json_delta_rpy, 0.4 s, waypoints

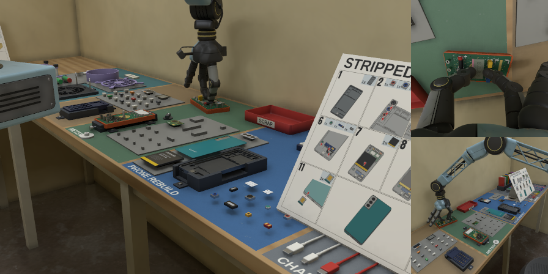R 915 68 42, 0 -1 -100, 58 82 -1, 13, tips 0 -19 176, 30 125 157, 0 17 178, -30 125 157. Camera -325 -747 390, 79 53 -32, 55 -83 -2

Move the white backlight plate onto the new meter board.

{"arm": {"position": {"x": -18.0, "y": 5.8, "z": 40.2}, "rotation": {"roll": 0.3, "pitch": 0.4, "yaw": -3.6}, "grip": 0.08, "thumb": {"thumb_x": 0.0, "thumb_y": 0.7, "thumb_z": 0.2}, "index": {"index_x": 0.0, "index_y": 0.6, "index_z": -0.4}, "middle": {"middle_x": 0.0, "middle_y": -1.0, "middle_z": 0.0}, "ring": {"ring_x": 0.0, "ring_y": -0.3, "ring_z": -0.2}}}
